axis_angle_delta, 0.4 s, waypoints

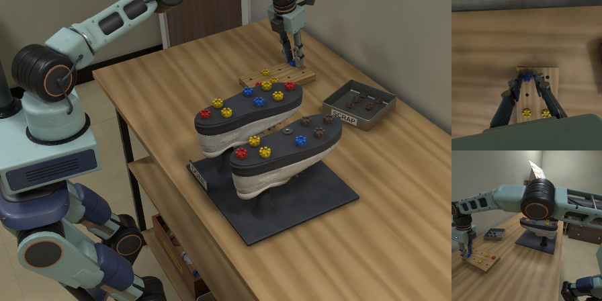R 754 220 50, 19 8 -98, 36 -93 -1, 31. Base. Camera -14 -1314 1044, 26 74 -62, 93 -37 -6

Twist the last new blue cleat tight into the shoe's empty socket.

position: 0.0 0.0 -0.2; gripper: 0.0
base: 0.0 0.0 0.0
